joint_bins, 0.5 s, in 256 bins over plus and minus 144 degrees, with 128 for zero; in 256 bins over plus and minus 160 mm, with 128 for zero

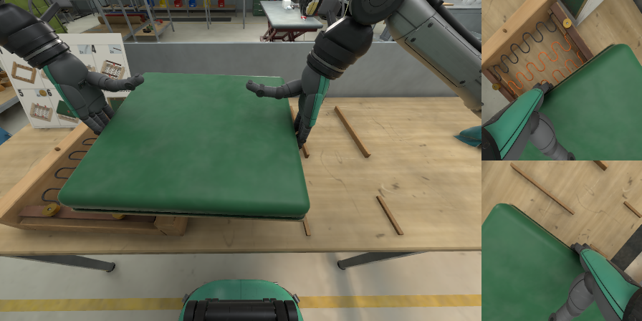R joints 90 46 -57 113 96 -96 158, 487 -53 193, 6 83 -56, 1 -56 -83, 96, tips 15 -36 106, 21 130 106, 4 130 108, -13 131 104, -31 125 83. L joints 141 70 -116 106 120 -84 123, 497 221 201, -1 -83 -55, -4 -55 83, 96, tips 15 36 106, 22 -131 106, 4 -130 109, -12 -132 104, -30 -124 84. Torso joints 175. Base. Head 0 38. Camera 195 0 412, 63 0 -78, 0 -100 0

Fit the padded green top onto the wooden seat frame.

128 128 128 128 128 128 128 255 128 128 128 128 128 128 128 128 128 128 128 128 128 128 128 128 128 128 128 128 128 128 255 128 128 128 128 130 129 128 128 128 128 129 128 128 128 128 128 128 146 128 128 128
